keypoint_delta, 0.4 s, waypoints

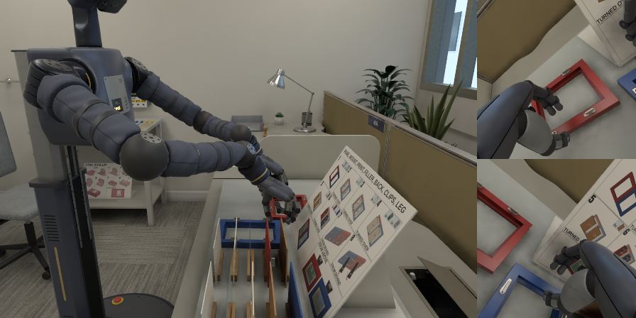R 113 449 888, 0 100 -1, 100 0 -5, 35, tips 15 22 124, 23 72 126, 6 72 125, -10 40 66, -22 39 60. L 108 449 1078, 0 100 0, -100 0 7, 36, tips 15 -22 124, 23 -72 126, 6 -72 126, -10 -40 66, -21 -39 59. Base. Camera 541, 0 29 96, 100 1 0

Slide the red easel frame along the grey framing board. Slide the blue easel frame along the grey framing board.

R499539499496500503505500500t500499500i500500500m500500500r500500499l500500499 L500539500497501500506500500t500500500i500500500m500500500r500500500l500499500 B500500500
